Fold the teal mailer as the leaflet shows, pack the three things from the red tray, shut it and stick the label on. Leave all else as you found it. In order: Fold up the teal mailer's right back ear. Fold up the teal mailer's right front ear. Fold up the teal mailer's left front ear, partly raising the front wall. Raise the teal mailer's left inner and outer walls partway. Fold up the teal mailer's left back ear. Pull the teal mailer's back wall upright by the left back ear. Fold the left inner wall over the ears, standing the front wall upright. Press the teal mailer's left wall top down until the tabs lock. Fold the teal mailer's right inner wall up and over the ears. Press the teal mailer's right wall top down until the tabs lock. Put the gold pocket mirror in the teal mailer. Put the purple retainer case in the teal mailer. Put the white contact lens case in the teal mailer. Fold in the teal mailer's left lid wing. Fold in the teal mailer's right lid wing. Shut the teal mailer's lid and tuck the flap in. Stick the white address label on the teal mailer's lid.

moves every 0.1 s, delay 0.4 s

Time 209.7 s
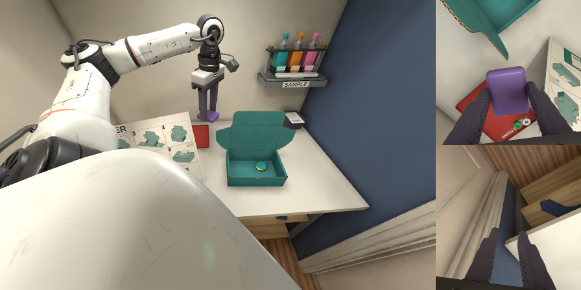C543 R608583260521594528420500560030e605513167 L490579369494600506444502417057e423528344 E550544

L551544492499524499500e546500512
L548548495499524498500e544505509
L538555497499524498500
L527561499500524499500
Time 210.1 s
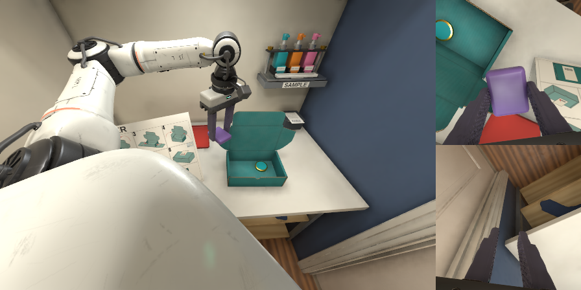C543 R608583260521594528420500560030e605514167 L505590353495600506418499442057e437524349 E550544

L515565501500523499500
L506564502500522499500
L502547502500514498500e507517501
L500528502e503509500
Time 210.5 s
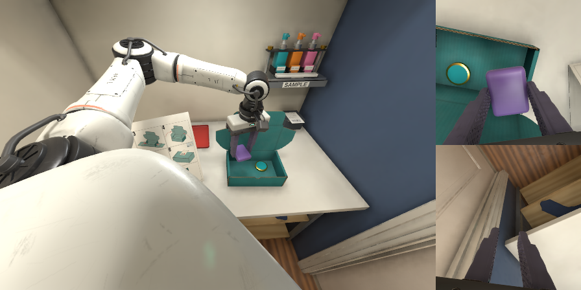C543 R608583260521594528420500560030e604513167 L524612350497600507403499475057e454529352 E550544

L500515501e503505500
L499509500500500500514
L500504501
hold
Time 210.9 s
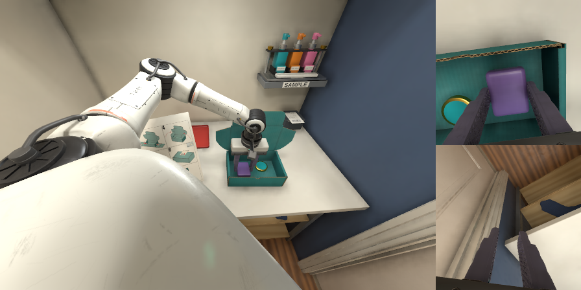C543 R608583260521594528420500560030e605514167 L527635351500600507400500500057e459538352 E550544

hold
hold
hold
hold
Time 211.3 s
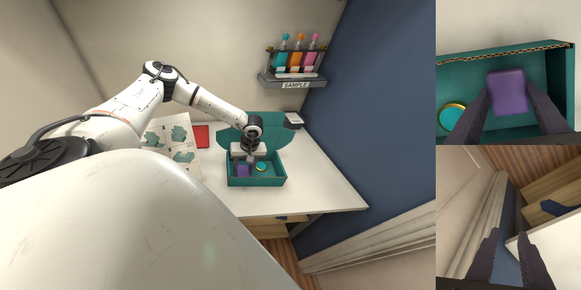C543 R608583260521594528420500560030e605514167 L527637351500600507400500500057e459538353 E550544

hold
hold
hold
hold
L500488500
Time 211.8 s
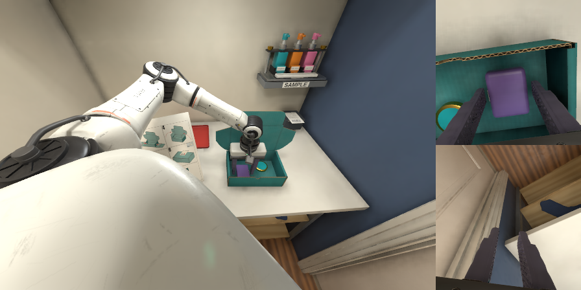C543 R608583260521594528420500560030e605514167 L527638351500600507400500500071e459538352 E550544

L500473499500499500505
L500455498500494500500
L497443497500489501500
L488439495500486501500
L478441493500486500500e473478495
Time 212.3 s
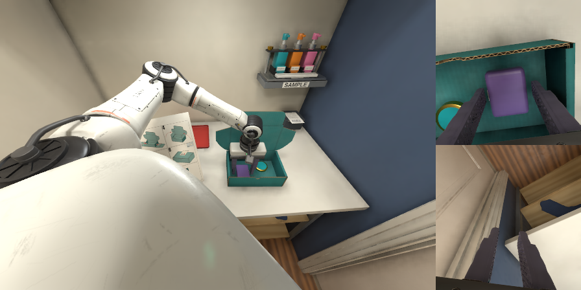C543 R608583260521594528420500560030e604514167 L527635351500600507400500500071e457536352 E550544

L469445492500486500500
L462449492499485501500
L457454499499485501500
L454459508499486501500
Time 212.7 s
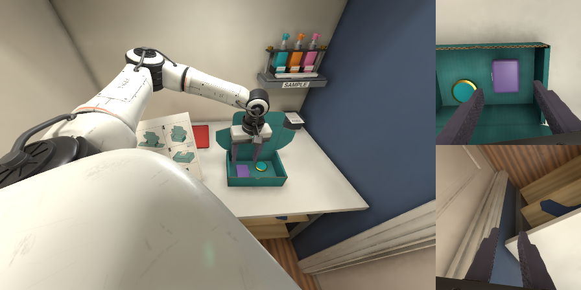C543 R608583260521594528420500560030e604514167 L523610349499600507401500483076e448526351 E550544

L452464519499486501500
L453469529500486501500
L454475537500485501500
L455479542500485501500
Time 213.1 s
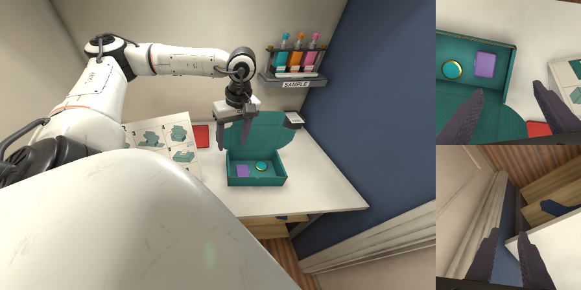C543 R608582260521594528420500560030e604513167 L506587348498600507408501462076e430525347 E550544

L457482546500486502500
L458484549500486502500
L458489550500485501500
L457494550501485501500e497497497
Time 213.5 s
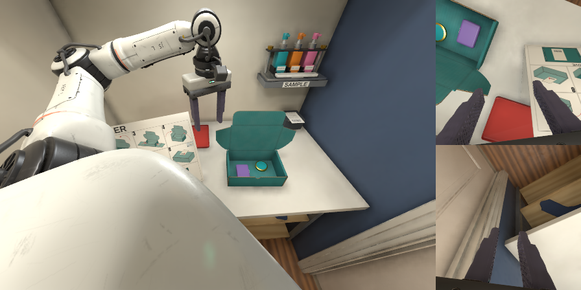C543 R608582260521594528420500560030e605513167 L486574362497600506418501442076e417531342 E550544

L456502548501486501500e498496497
L456512545501486501500
L458527538501485501500
L462541529501485501500
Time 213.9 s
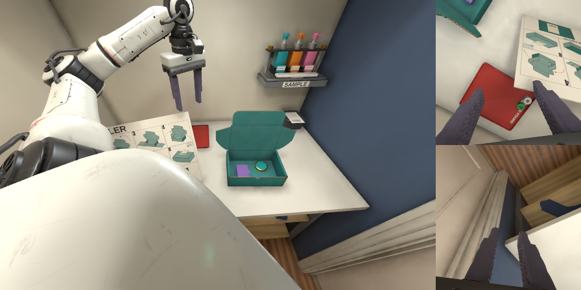C543 R608583260521594528420500560030e605513167 L467568383496600504433500426076e414532340 E550544

L468553517501486501500
L475560507501486501500
L480563501501485501500
L483563499501485501500
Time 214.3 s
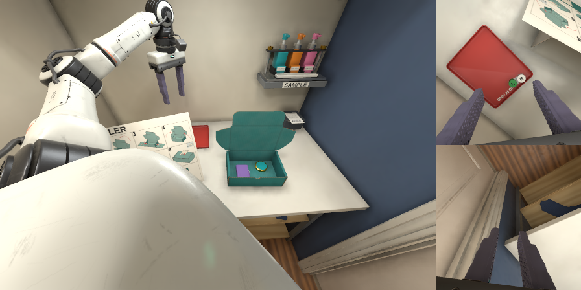C543 R608583260521594528420500560030e605514167 L449576400495600502451499413076e413534339 E550544

L486563500501486500500
L489558500501487500500
L494535500501492500500
L498511501
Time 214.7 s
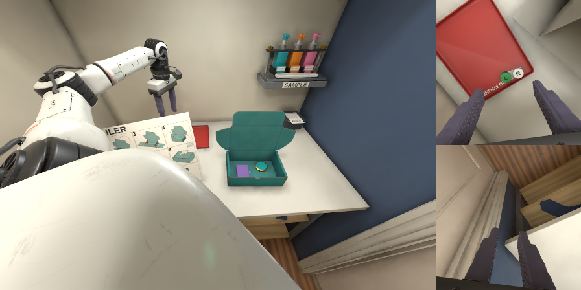C543 R608583260521594528420500560030e605514167 L439603403493600501471499404076e408540336 E550544

hold
L500499500
hold
hold
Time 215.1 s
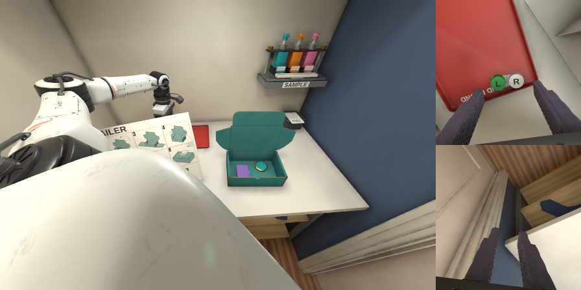C543 R608583260521594528420500560030e605514167 L435622403493600501486500401076e408541336 E550544

L500518500500501500500
L500535500500502500497
L499533500
L499523500
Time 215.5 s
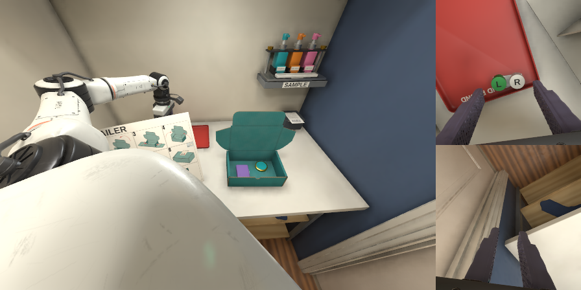C543 R608583260521594528420500560030e605514167 L435622403493600501486500401076e408541336 E550544

L499515500
L499510501
L499505501
L500502500
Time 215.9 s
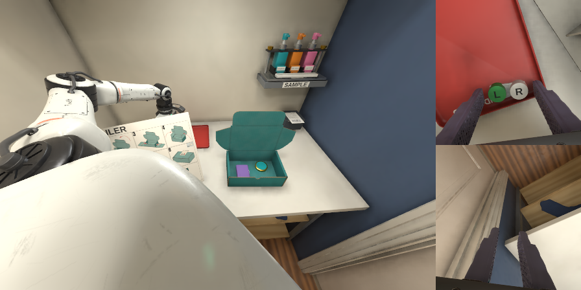C543 R608583260521594528420500560030e605514167 L434635403493600501485500401076e411540338 E550544

hold
L500500500500500500496
hold
L500500500500500500496
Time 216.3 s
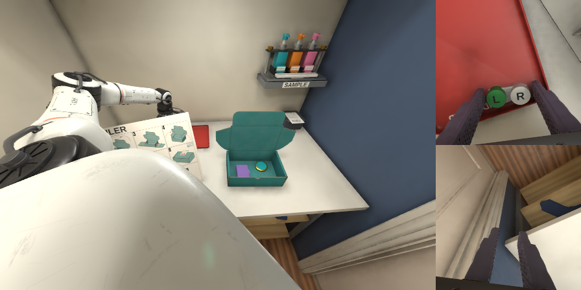C543 R608583260521594528420500560030e605514167 L434638403493600501485500401073e412540339 E550544

hold
L500500500500500500496
hold
L500499500500500500496
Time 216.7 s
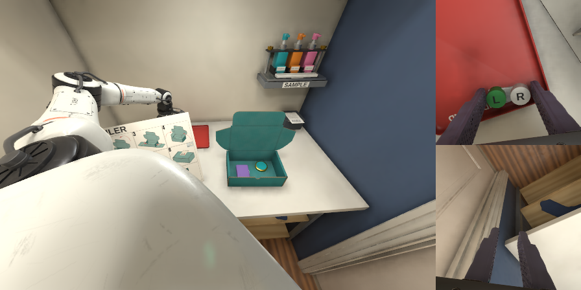C543 R608583260521594528420500560030e605514167 L434638403493600501485500401065e412540339 E550544

L500494500
L500487500
L500478499
L500472499
L500481500
hold
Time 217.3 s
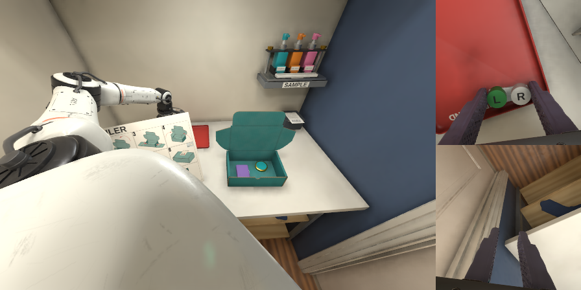C543 R608583260521594528420500560030e605514167 L434637403493600501485500401064e411540338 E550544

hold
hold
L511475500
L524451501
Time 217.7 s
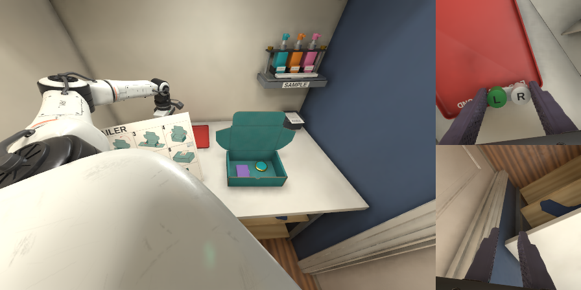C543 R608583260521594528420500560030e605514167 L434628403493600501485500401064e408540336 E550544

L537447501
L546454501
L550458502499501500500
L551459501500503500500
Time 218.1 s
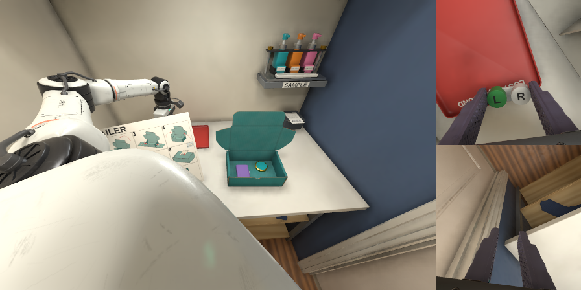C543 R608583260521594528420500560030e605514167 L438620403493600502485501401064e409540336 E550544

L552459499500509500500
L552460495500516500500
L550462488500520500500
L547464478500520500500
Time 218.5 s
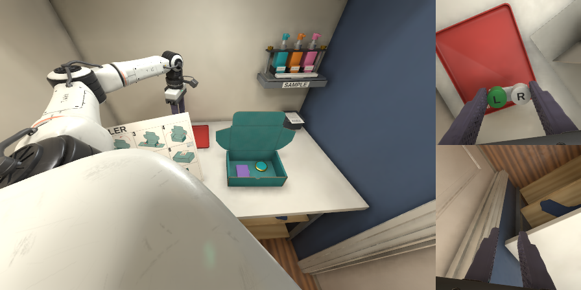C543 R608583260521594528420500560030e605514167 L461598404493600502483500402064e419534343 E550544

L542468466500520499500
L536472456499520499500
L526480446499520500500
L519488440499520500500
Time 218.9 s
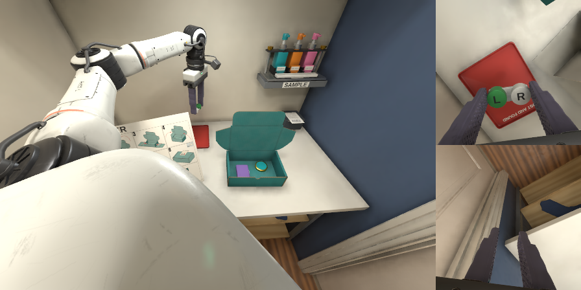C543 R608583260521594528420500560030e604514167 L480582400493600503460500409064e431527348 E550544

L518496438499519500500
L522504440498519500500e503495500
L531514446498520500500
L540521455498520500500
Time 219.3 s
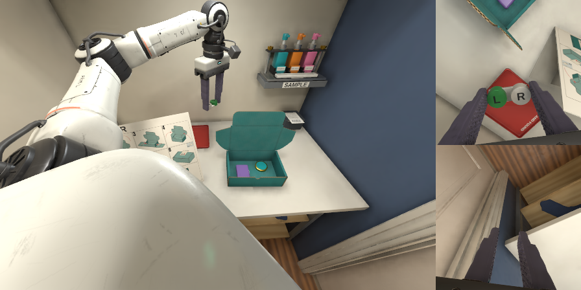C543 R608583260521594528420500560030e604514167 L495571379495600506433501426064e431525347 E550544

L547530467498520500500
L551536478499520499500
L551540487499519499500e545502505
L551543493499519499500
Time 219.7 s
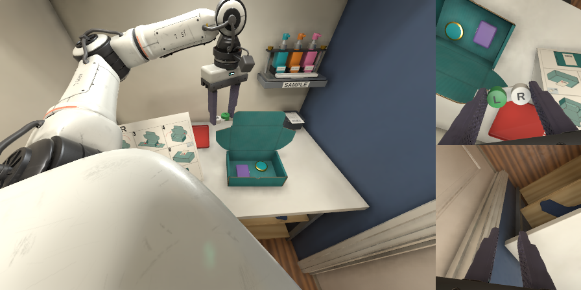C543 R608583260521594528420500560030e605513167 L506574354496600507414500449064e438522349 E550544

L549546496500520499500
L545550497500519498500
L536555498500512498500
L526560500500505499500
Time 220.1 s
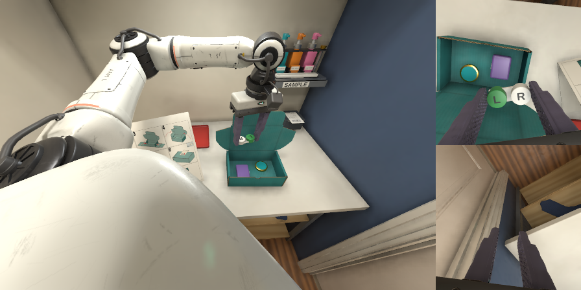C543 R608583260521594528420500560030e605513167 L528590345497600507403499477064e459523351 E550544

L515564502e519525497
L506564503
L501547503
L499528503
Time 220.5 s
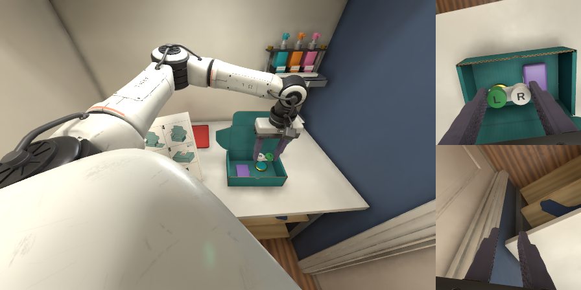C543 R608583260521594528420500560030e604513167 L546612343499600507400499500064e475533350 E550544

L499515502
L499509501501500499514
L500504501
L500502500500500500500
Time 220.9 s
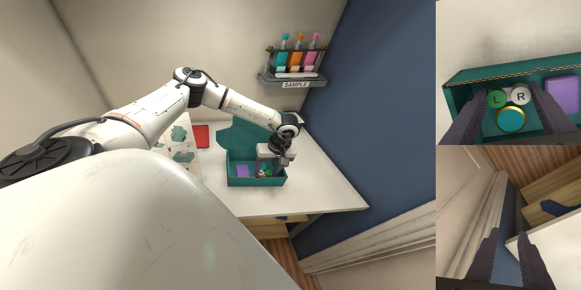C543 R608583260521594528420500560030e605513167 L549636344500600507400499500064e479542349 E550544

hold
hold
hold
L500488500
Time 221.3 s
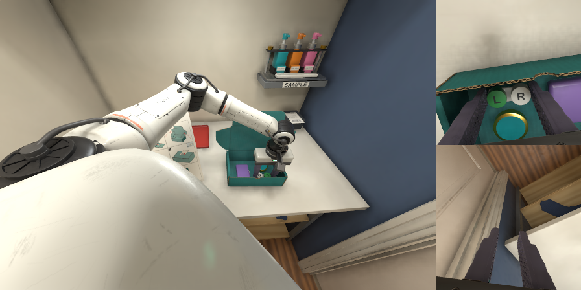C543 R608583260521594528420500560030e605514167 L549638344500600507400500501075e479543349 E550544

L500474500500500500478
L500458498
L500448494
L500444488
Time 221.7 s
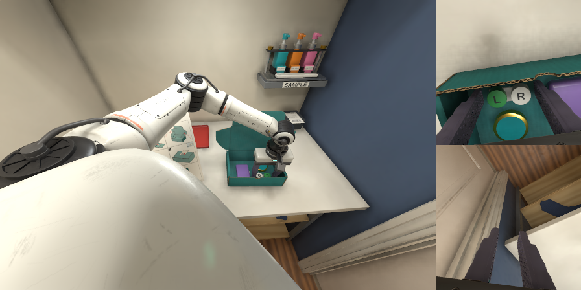C543 R608583260521594528420500560030e604514167 L549635344500600507400500501078e479542349 E550544

L501446482
L502450475499499501500e504474496
L503454467498498501500
L506462459497497500500
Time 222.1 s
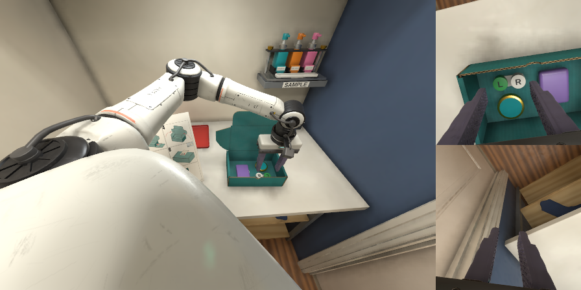C543 R608583260521594528420500560030e605514167 L549615341501600507400501501056e476533350 E550544

L508471453497497500500
L509478449497497501500
L510482446497498501500
L511485445498498500500e527485483
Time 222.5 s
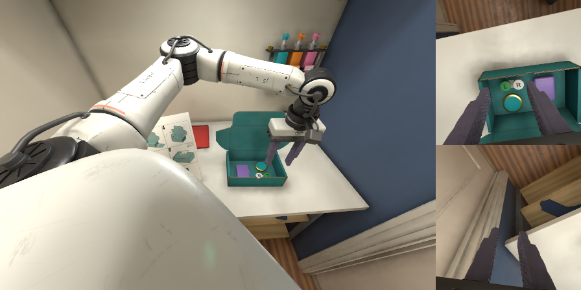C543 R608583260521594528420500560030e605514167 L550595327501600505400501498056e479523348 E550544

L509488449498498500500
L505493469498498500500
L502498490
hold
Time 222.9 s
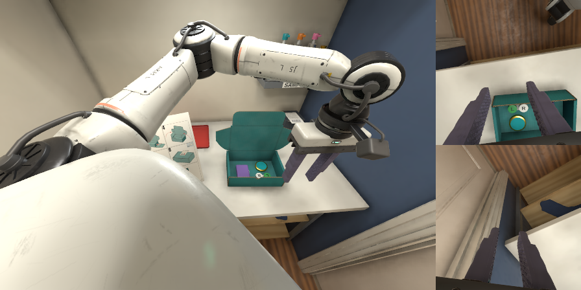C543 R608583260521594528420500560030e605514167 L554586303500600502400500494056e491517341 E550544

L500500501
hold
hold
B501500503
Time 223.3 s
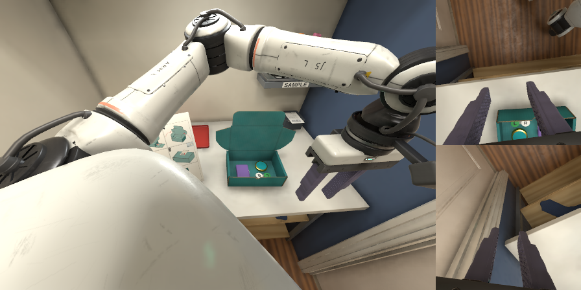C543 R608583260521594528420500560030e605513167 L556584295500600500400500492056e495515338 E550544

B502500511
B505500522
R500500501 B507500533
R500500502 B510501544
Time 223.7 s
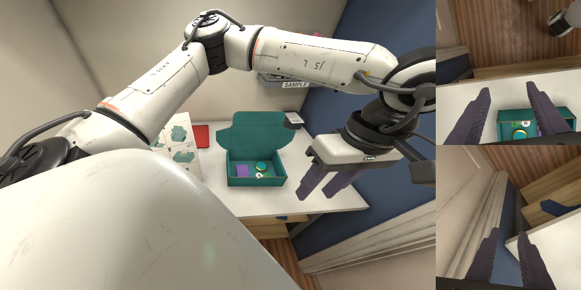C543 R608583260521594528420500560030e605514167 L556584295500600500400500492056e495515338 E550544

B512501553
L499500501 B513501561
B514501567
R499500501 B515501571
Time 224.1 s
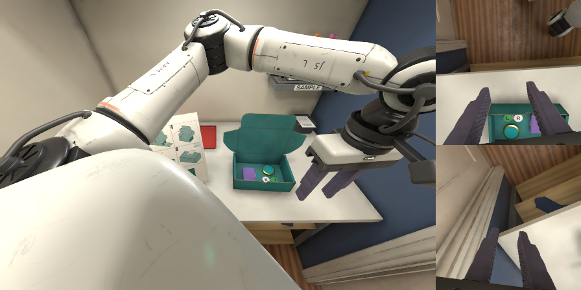C543 R608583260521594528420500560030e604513167 L556584295500600500400500492056e495515338 E550543

L500500501 B516501574
B516501576
B516501575
B516501572
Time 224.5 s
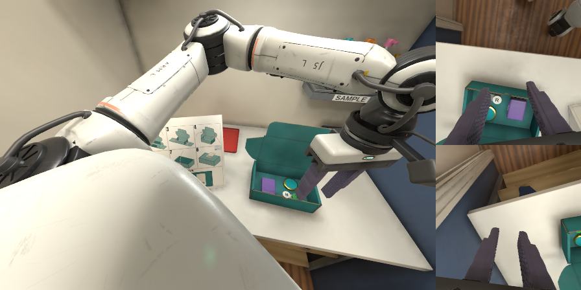C543 R608583260521594528420500560030e605513168 L556584295500600500400500492056e494515338 E550544

B515501567
B513501561
R500500499 B511500553
B509500545
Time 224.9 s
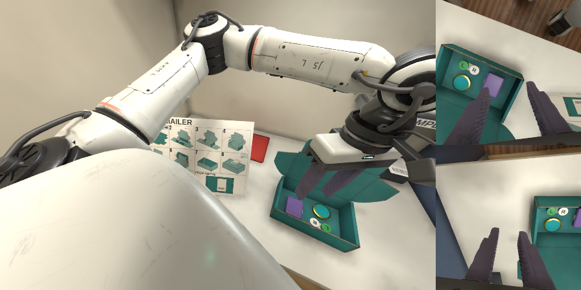C543 R608583260521594528420500560030e605513168 L556584295500600500400500492056e494515338 E550544

L500500499 B507500535
R500500499 B505500524
L500500499 B503500512
R501499498 L501500498
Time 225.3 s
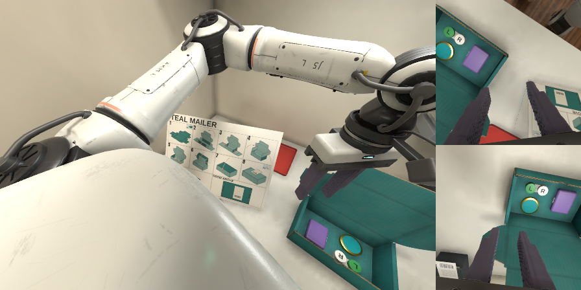C543 R608583260521594527420500560030e605513167 L556584295500600500400500492056e494515338 E550544

hold
hold
hold
hold
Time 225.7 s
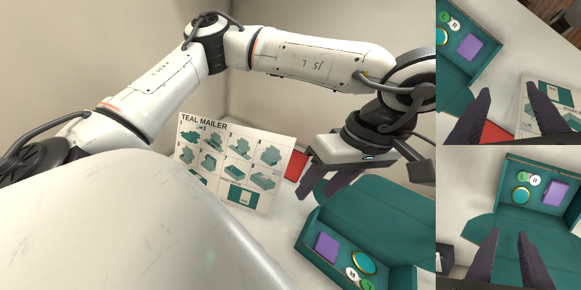C543 R608583260521594527420500560030e605513167 L556584295500600500400500492056e495515338 E550544

E493501
E472502
E442504
E410507
E382509
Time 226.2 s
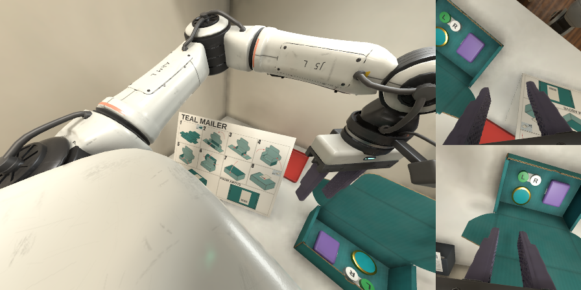C543 R608583260521594528420500560030e605514167 L556584295500600500400500492056e495515338 E550544

E364511
E356511
E360511
E376509
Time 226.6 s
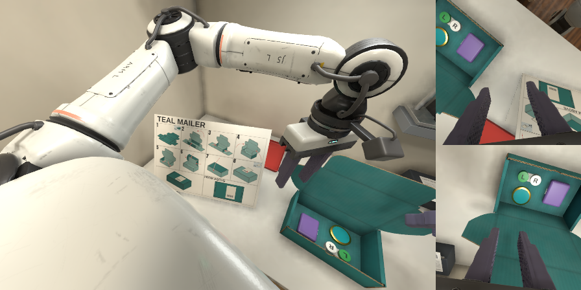C545 R596582289513594532407500536030e618513198 L537583308500600500406500465056e466515333 E535545

E402507
E436505
hold
hold
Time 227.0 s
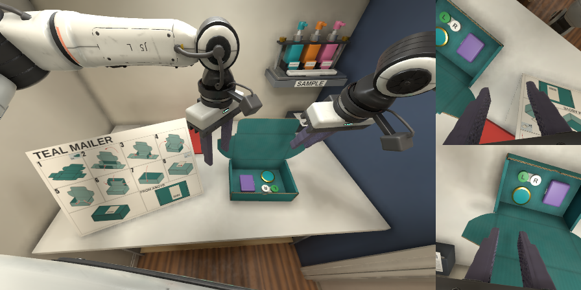C548 R538581339489594533405500469030e612512282 L479582316500600500449500414056e409514291 E495548

hold
hold
hold
hold
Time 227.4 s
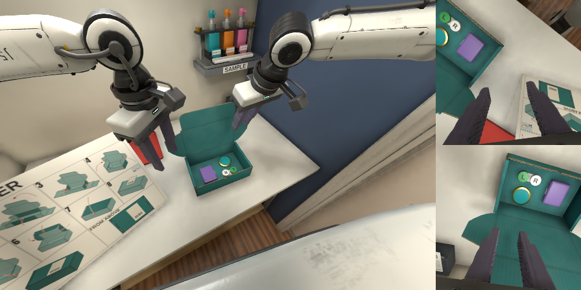C549 R514581345483594530414500449030e599512306 L462582310500600500469500405056e398513271 E483549

R501497500499502500514 L499496501500499500500
R504480499493511502500 L495477509500491497500
R510463496486521505500 L489461520500483495500
R525470491482525506500 L480474536501479494500
R536485491482525505500 L472497551501479494500
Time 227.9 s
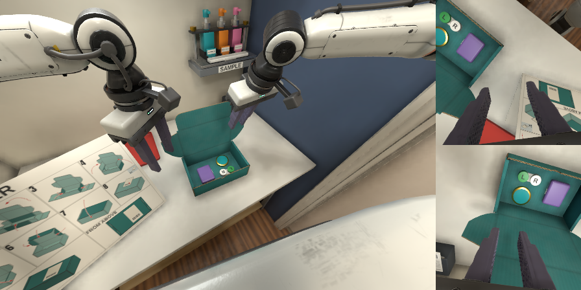C549 R514581345482594530414500449030e598512307 L461582310500600500470500405056e398513270 E483549

R522486509482525505500e504498496 L468509558500479494500
R500479530482526505500 L470514557501479494500
R485477539483525505500 L480532545501479494500
R481484540483525505500 L493551531501480494500
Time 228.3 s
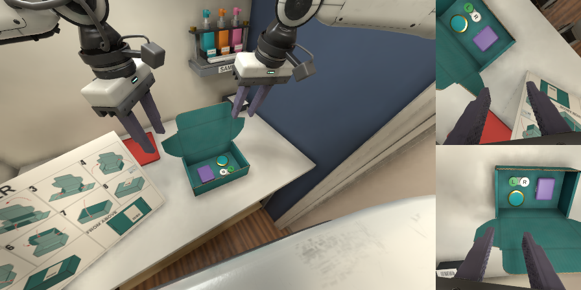C549 R524569342482598512402484484044e603511303 L453571326508600502499502400056e397512269 E483549

R489501538483526505500 L504562519502484496500e499528506
R498520532483526505500 L510561510502488497500
R498536518484526505500 L508538504
R492545504484526506500 L503513501
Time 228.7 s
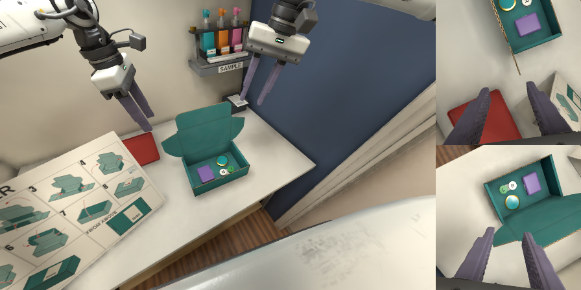C549 R521560355476597495405478523044e590508310 L444581344516599504527500404056e400522274 E483549

R485546495484526506500e508523503
R479544491484525505500
R475543489485523505500
R474542488487519504500
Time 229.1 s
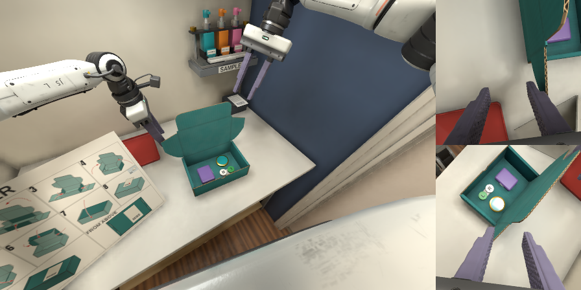C549 R518571365464591481424483563044e584517316 L447602348519598508541500409056e400530275 E483549

R474541488493511502500
R475538489e491513505
R484523493
R495507498
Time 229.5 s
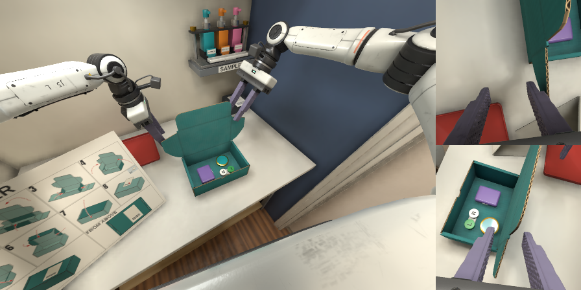C549 R508591361449583476453497588044e586527317 L447602348519598509541500409056e400530275 E483549

hold
hold
hold
hold
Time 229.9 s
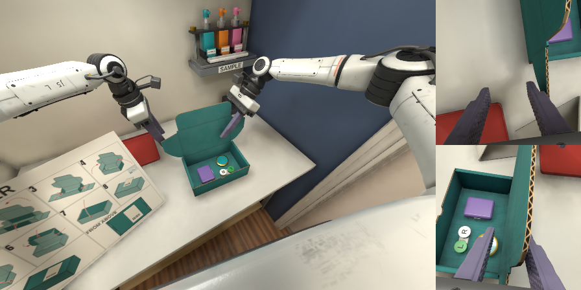C549 R500604357447581476459500591044e583531318 L447602348519598509541500409056e400530275 E483549

R501499500
hold
R500499500
hold
hold
